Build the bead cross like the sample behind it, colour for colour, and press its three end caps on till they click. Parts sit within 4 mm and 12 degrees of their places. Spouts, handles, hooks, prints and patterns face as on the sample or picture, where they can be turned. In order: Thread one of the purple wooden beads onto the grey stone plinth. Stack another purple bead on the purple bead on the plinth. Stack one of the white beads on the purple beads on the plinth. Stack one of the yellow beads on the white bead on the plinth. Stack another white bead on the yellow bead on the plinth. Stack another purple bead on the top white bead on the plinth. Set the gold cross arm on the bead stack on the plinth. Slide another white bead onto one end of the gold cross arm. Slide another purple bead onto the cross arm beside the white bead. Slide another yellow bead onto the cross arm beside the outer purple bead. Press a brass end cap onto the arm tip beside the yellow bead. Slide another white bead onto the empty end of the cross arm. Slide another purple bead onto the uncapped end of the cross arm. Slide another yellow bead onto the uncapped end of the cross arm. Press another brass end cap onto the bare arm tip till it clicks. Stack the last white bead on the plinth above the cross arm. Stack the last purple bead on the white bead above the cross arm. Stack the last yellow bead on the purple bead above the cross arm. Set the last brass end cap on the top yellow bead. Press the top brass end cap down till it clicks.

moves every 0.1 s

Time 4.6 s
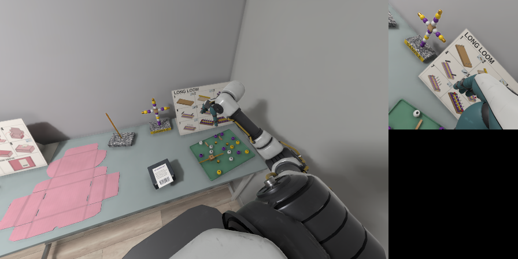C547 R520620377500600500447500585096t515488623i521606624m504606625r487607622l472604602e578608301 E468546

R499498499
E508501
E527503
E556505
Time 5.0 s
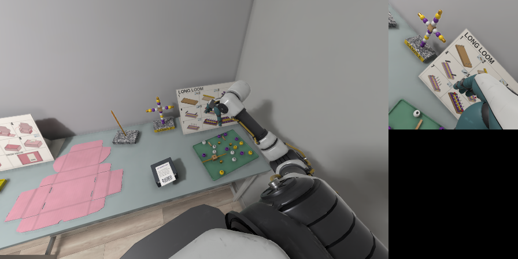C547 R529620375500600500453500588096t515488623i521606624m504606625r487607622l472604602e583608296 E472547

E587508
E616511
E639513
E653515
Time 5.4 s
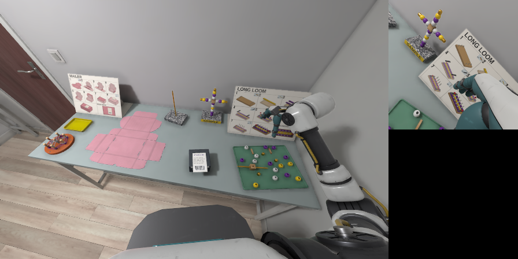C550 R597619344500600500501500600096t515488623i521606624m504606625r487607622l472604602e607607248 E500549

E659515
E656515
E644513
E622511
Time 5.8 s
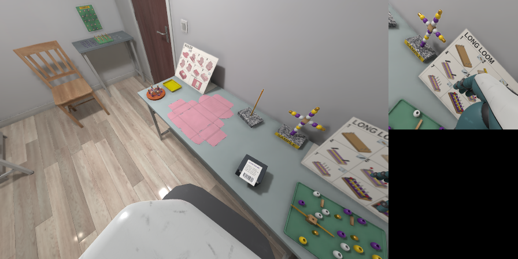C553 R650618259500600500562500578096t515488623i521606624m504606625r487607622l472604602e598605178 E539553

E595509
E561506
hold
hold
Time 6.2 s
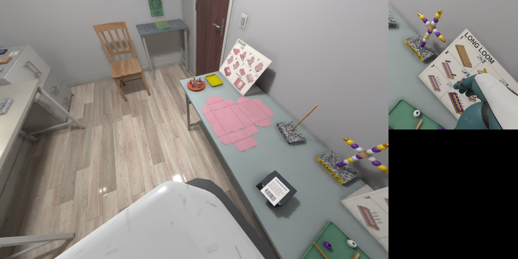C555 R653617219500600500581500559096t515488623i521606624m504606625r487607622l472604602e582605154 E554554

hold
hold
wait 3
E494499
E476497
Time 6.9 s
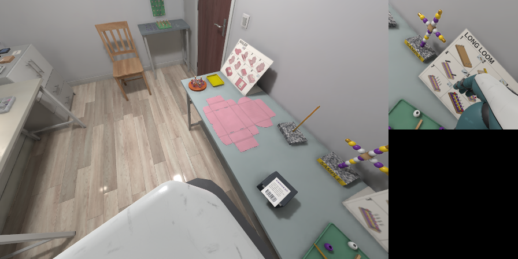C554 R653617219500600500580500559096t515488623i521606624m504606625r487607622l472604602e583605155 E554554

E450495
E420492
E392489
R499499501 E368486
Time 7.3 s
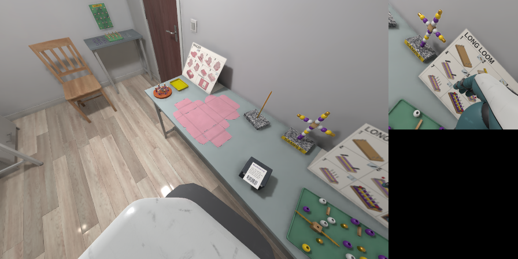C553 R649618262500600500561500579096t515488623i521606624m504606625r487607622l472604602e599605180 E538553

E350484
E338482
E333482
E334482
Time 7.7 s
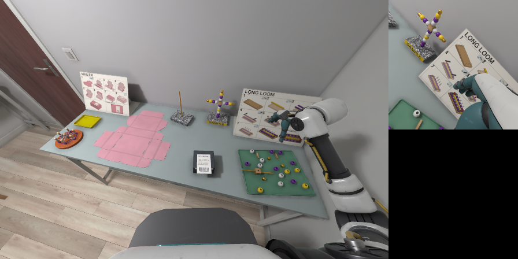C548 R583620354500600500489500599096t515488623i521606624m504606625r487607622l472604602e603607261 E494548

E342483
E357484
E378487
E405490
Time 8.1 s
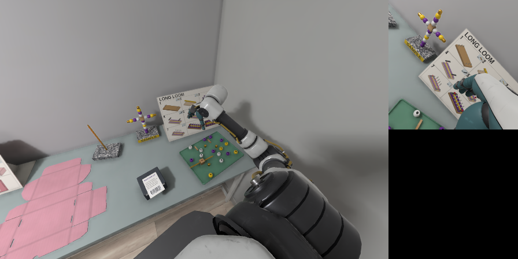C545 R494621378500600500434500575096t515488623i521606624m504606625r487607622l472604602e565609313 E459544

E435493
hold
hold
hold
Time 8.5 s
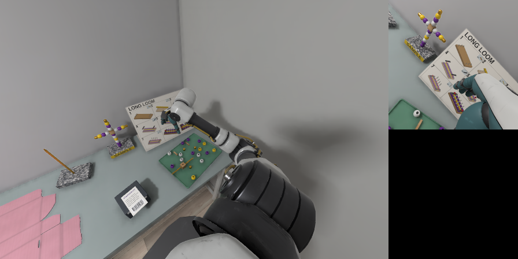C544 R469622374500600500422500563096t515488623i521606624m504606625r487607622l472604602e549609322 E449543

hold
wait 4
Ri498500500m500487500r500495501
Ri496500500m500461491r500472499l501485506
Ri495500500m501443468r501440477l505454502
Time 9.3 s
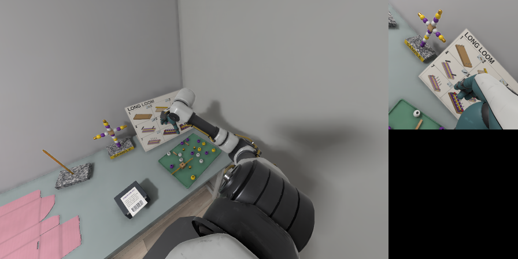C544 R468622374500600500422500563089t515488623i518605624m504580622r487589622l472596606e549609322 E449543

Rm502453453r502441452l507437478
Ri498500500m502476459r505465447l506452454
Rr503491467l505480457
Rr500499491l501498477
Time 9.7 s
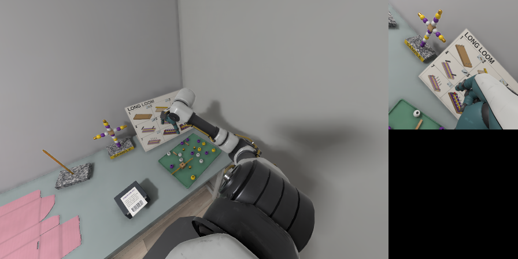C544 R468622374500600500422500563071t515488623i516605624m506544576r490540570l479538567e549609322 E449543

Rr500500498l501500496
R498497501500501500500t500509501i499491501r499501498l500501497
R494494507501505500500t500512501i499489501
R490490514501510500500t500513501i500487501
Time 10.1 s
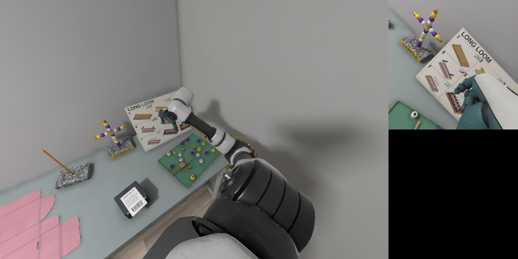C544 R467620377500600500425500567057t515497624i515595625m506543575r490540567l479539560e545611322 E449543

R485486521501514500500t500512500i500487500
R482484526501517500500t500513500i500487500
R480483528501519500500t500513500i500488500
R481482528502519500500t500512500i500489500
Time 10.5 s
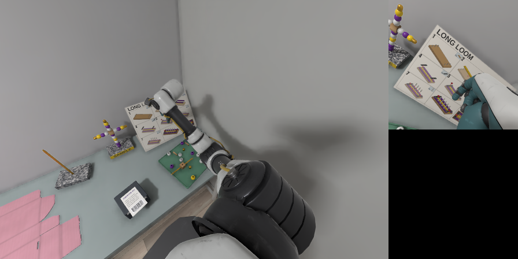C544 R461615387499600501442499581037t515510624i515582625m506543575r490540566l479539560e520615322 E449543

R482482527502519500500t500504500i500495500
R485484524502517500500t500502500i500496500
R489487517502512500500t500502500i500498500
R493491511502508500500t500503500
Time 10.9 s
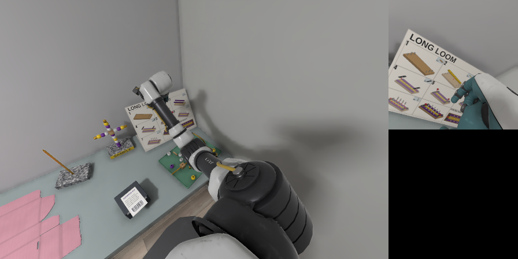C544 R454609397499600502463498593028t515516624i515575625m506543575r490540566l479539560e501610322 E449543

R497495504t500502500i500498500
Rt501509499i501490499m500500498r500500498l500500499
Rt500503500i500497500m500500499r500500499l501500500
Rt499500500i500502500m500501500
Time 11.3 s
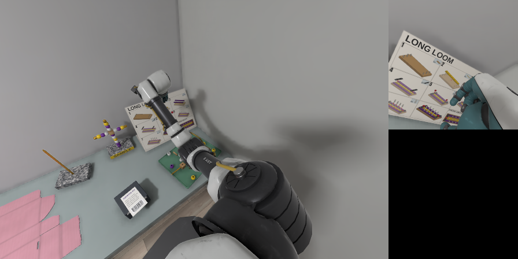C544 R453608399500600503466497594019t516522624i516569625m506543573r490540565l479539559e499609322 E449543

Rt499497500m500500501r500500501l500500501
hold
R500497498t500499500
R500496497
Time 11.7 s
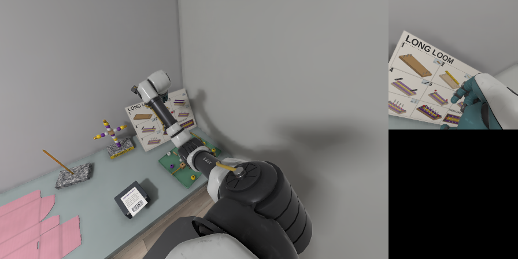C544 R453608399500600504466497594024t515519624i515574625m506543574r490540566l478539560e499609322 E449543

hold
hold
hold
B501505500
B503516500
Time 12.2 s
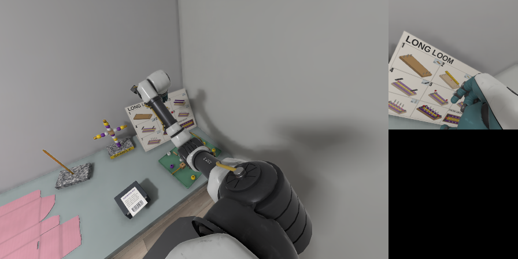C544 R453608398499600503466497594025t515519624i515574625m506543574r490540566l478539560e498609322 E449543

R499497497500500500500 B506531500
R495496494 B508544501
B509553501
B510558501
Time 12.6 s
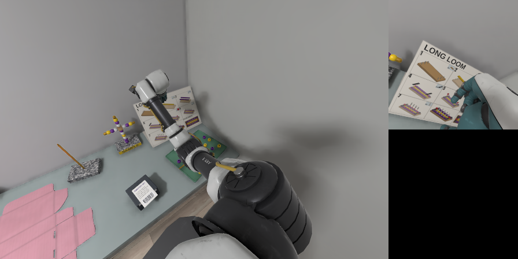C544 R452608397499600503466497594025t515519624i515574625m506543574r490540566l478539560e493609318 E449543

B511558501
B510555501
B508546501
B506536501
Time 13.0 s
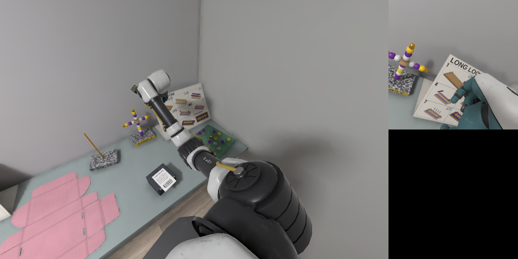C543 R453608399500600503466497594025t515519624i515574625m506543574r490540566l478539560e499609322 E449543

B504522500
B502508500
hold
hold
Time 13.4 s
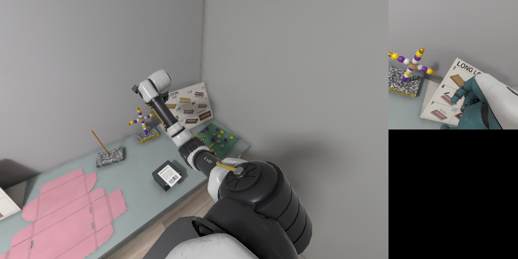C543 R454608399500600503466497594025t515519624i515574625m506543574r490540566l478539560e501609324 E449543

hold
hold
hold
hold
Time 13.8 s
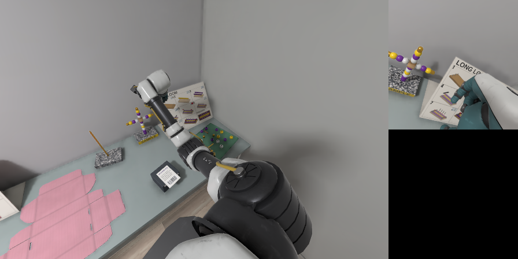C544 R453608398499600503466497594025t515519624i515574625m506543574r490540566l478539560e498609322 E449543

hold
hold
hold
hold
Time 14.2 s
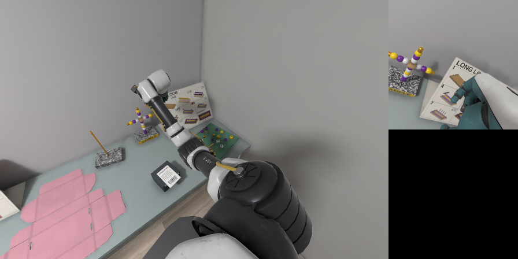C544 R453608398499600503466497594025t515519624i515574625m506543574r490540566l478539560e499609322 E449543

R499501497e501503501
R499506497e501508501
R500513498e501515502
R500517499e501520503
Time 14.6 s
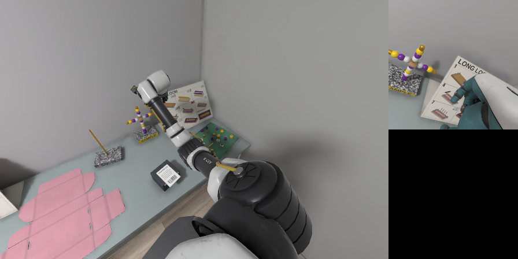C544 R453608398499600503466497594025t515519624i515574625m506543574r490540566l478539560e499609322 E449543

R500522499e501523502
R500524499e503524501
R500521499e503522502
R500519498e502522502
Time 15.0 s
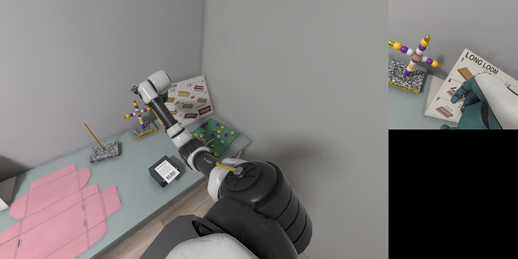C544 R454610397500600503466497594025t515519624i515574625m506543574r490540566l478539560e501611321 E449543

R500518498e501521503
R500517498e501521503
R500517499e501521504
R501519499e501522504
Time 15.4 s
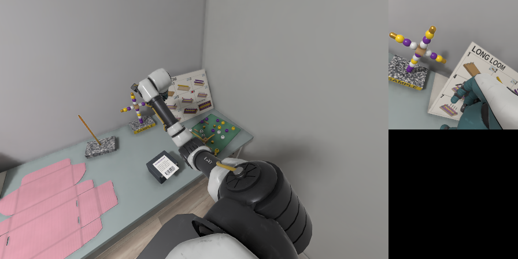C545 R456609396499600503466497594025t515519624i515574625m506543574r490540566l478539560e503610321 E449543

R501521498e501523503
R500518498500500500500e501522504
R500517498e500521504
R500518499e501522504
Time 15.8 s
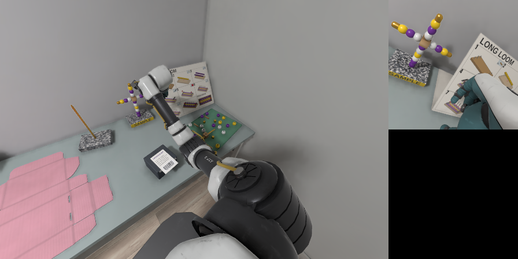C546 R459609394500600503466497594025t515519624i515574625m506543574r490540566l478539560e506610320 E449543

R500519499e501522504
R500519498e501522504
R500517498e501522505
R500517499e501522505
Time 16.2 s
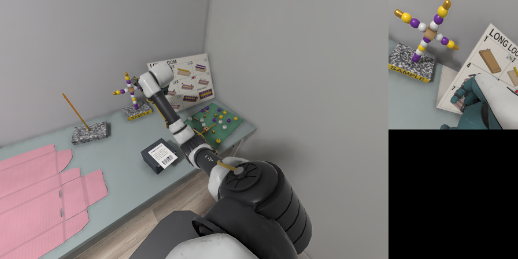C547 R462608391500600503466497594025t515519624i515574625m506543574r490540566l478539560e509611318 E449543

R500519499e502523505
R500518498e502523505
R501514498e501521507
R501508499e500517508
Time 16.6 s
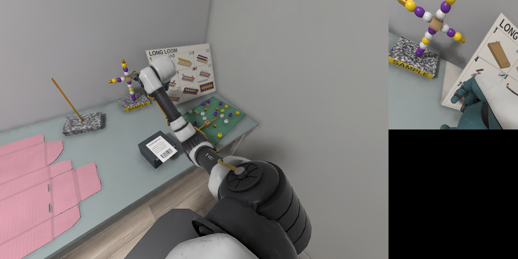C548 R467606388500600503466497594025t515519624i515574625m506543574r490540566l478539560e514610317 E449543

Re500510505
R500498498
hold
hold
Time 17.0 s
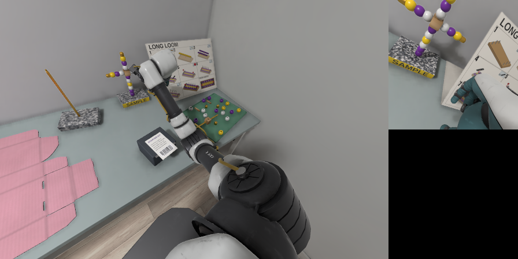C548 R468602387499600503466497594025t515519624i515574625m506543574r490540566l478539560e515609318 E449543

hold
hold
R508499502500504500500
R518498506500508500500
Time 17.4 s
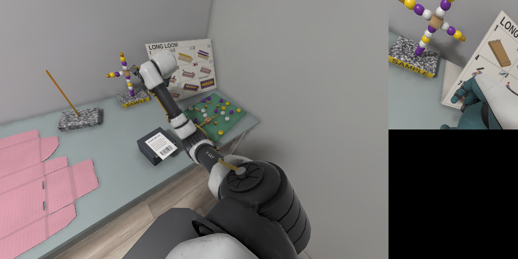C548 R470603388500600503468497595025t515519624i515574625m506543574r490540566l478539560e516609318 E449543

R529496511500513500500
R536496514500516500500
R540495515500518500500
R541495516500519500500
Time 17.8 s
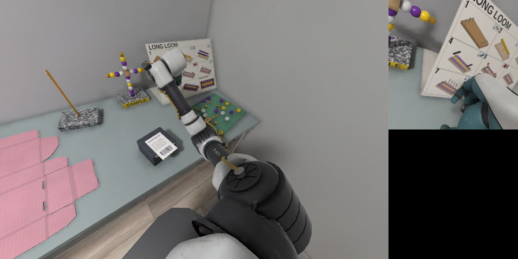C548 R482602393500600503487497599025t515519624i515574625m506543574r490540566l478539560e526606322 E449543

R541495516500519500500
R540495516499519500500
R541495516499519500500
R541495515500519500500
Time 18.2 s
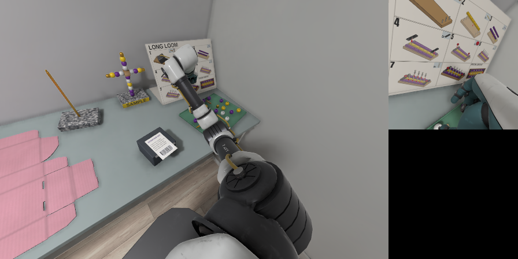C548 R501600401500600502519498598025t515519624i515574625m506543574r490540566l478539560e537601326 E449543

R541495515500519500500
R540494516500519500500
R541494516500519500500
R540495515500519500500
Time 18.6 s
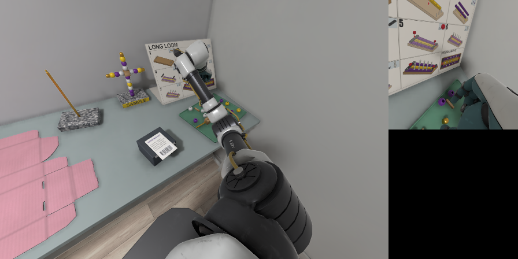C548 R519598409500600501546499589025t515519624i515574625m506543574r490540566l478539560e544594328 E449543

R541495515500519500500
R541494516500519500500
R539495515500518500500
R536495513500517499500
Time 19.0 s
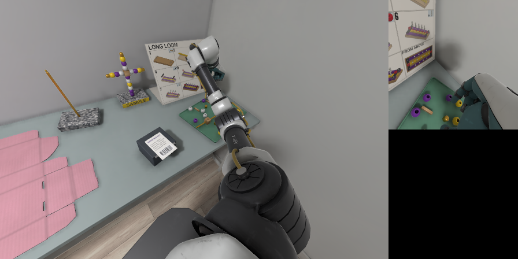C548 R537597416499600500569500572025t515519624i515574625m506543574r490540566l478539560e544588331 E449543

R528496510500513499500
R518497506500509500500
R509497502
hold
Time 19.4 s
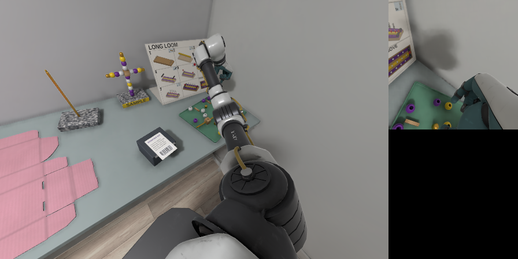C548 R546596420499600500579501561025t515519624i515574625m506543574r490540566l478539560e541584333 E449543

hold
hold
R498503497502503500500t500501500
R496508496504507500500t500506499i500495499m500500499r500500499l501500499
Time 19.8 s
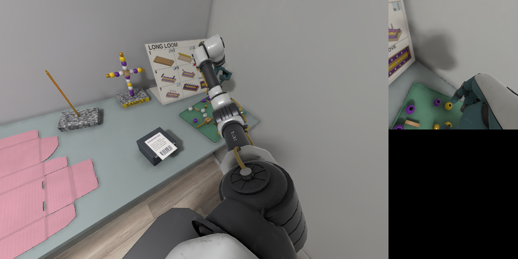C548 R545598420500600502581499559024t515519624i515574625m506543574r490540566l478539560e541585333 E449543

R494513495506510501500t500501500i499500500m499500500r501500500l501500500
R493516495507513502500t501506499i501494499m500500499r500500499l501500499
R492519494508514502500t500498501i500501501m500500501r500500501l500499500
R491520494509515502500r499500500
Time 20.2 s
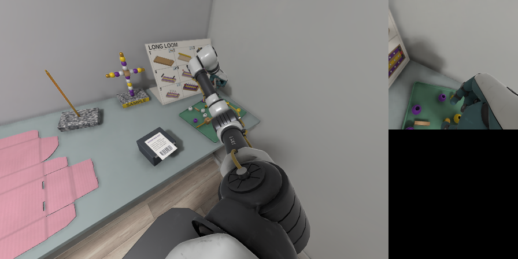C548 R542604419499599511590496544018t515524624i516570625m506543574r490540566l479539559e542591331 E449543

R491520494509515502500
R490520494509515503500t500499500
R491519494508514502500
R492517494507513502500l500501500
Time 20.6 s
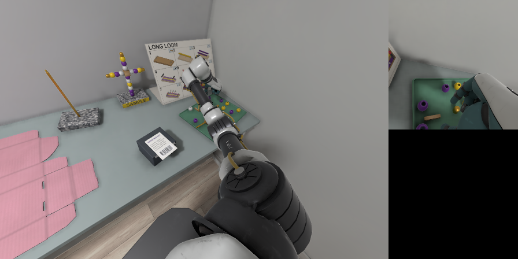C548 R538615417500597526598495520022t515521624i515573626m506543574r490540566l478539560e539597328 E449543

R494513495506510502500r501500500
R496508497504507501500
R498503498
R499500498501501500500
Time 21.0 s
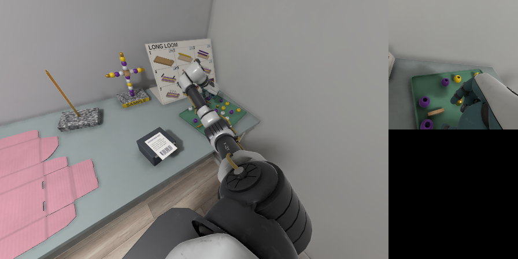C548 R536618417501595531599495511022t515521624i515573626m506543574r490540566l478539559e536600326 E449543

hold
hold
hold
R510499502501503501500
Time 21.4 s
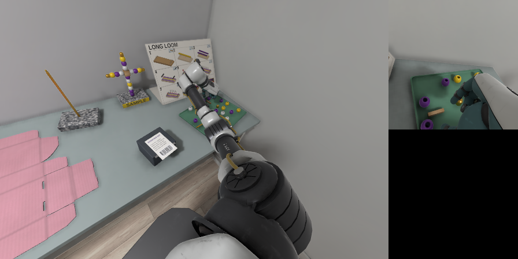C548 R536618417501595531599495511022t515521624i515573626m506543574r490540566l478539559e536600326 E449543

R520501506503506501500
R531503511506509501500
R538505514507511501500
R542507515507512502500
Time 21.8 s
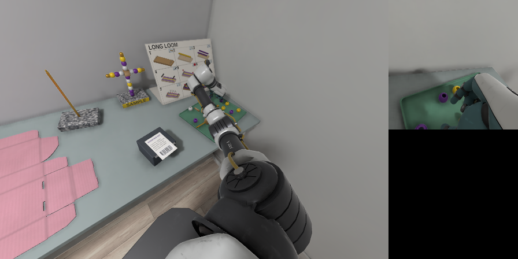C548 R549621422504593537600497498022t515521624i515573626m506543574r490540566l478539559e540597328 E449543

R539511514508512502500
R528516510506510501500
R516519504504506501500
R506519500
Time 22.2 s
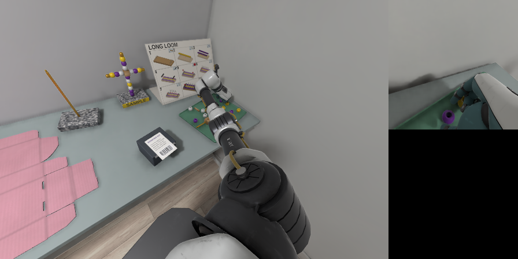C548 R561628428507589544599500484022t515521624i515573626m506543574r491540566l478539559e539594329 E449543

R501517498
R500509498
R500501498
hold
